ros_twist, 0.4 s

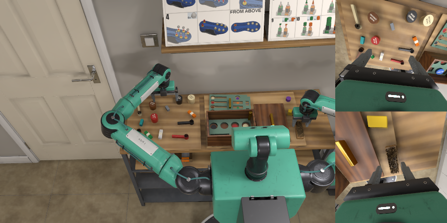R 496 -331 85, 0 1 -100, -7 -100 -1, 57. L 617 365 198, 0 0 -100, 0 -100 0, 110. Base. Camera -534 214 1637, 59 8 -80, 1 -100 -9

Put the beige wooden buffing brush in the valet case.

right_twist: {linear: {x: 0.003, y: -0.012, z: -0.004}, angular: {x: 0.00, y: 0.00, z: 0.00}}
right_gripper: {position: 0.057}
left_twist: {linear: {x: 0.000, y: 0.000, z: 0.000}, angular: {x: 0.00, y: 0.00, z: 0.00}}
left_gripper: {position: 0.110}
cmd_vel: {linear: {x: 0.000, y: 0.000}, angular: {z: 0.000}}
